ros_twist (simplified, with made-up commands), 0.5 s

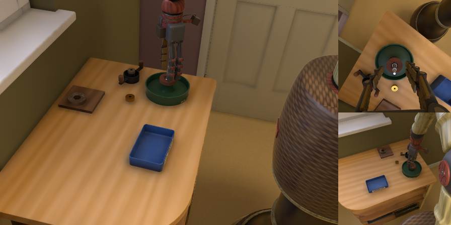R 570 -176 819, -1 0 -100, -63 78 1, 69. Base. Camera 349 854 1479, 15 -76 -63, -97 -25 7

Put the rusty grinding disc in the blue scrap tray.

twist: {linear: {x: -0.001, y: 0.000, z: -0.043}, angular: {x: 0.00, y: 0.01, z: 0.00}}
gripper: {position: 0.050}
cmd_vel: {linear: {x: 0.000, y: 0.000}, angular: {z: 0.000}}
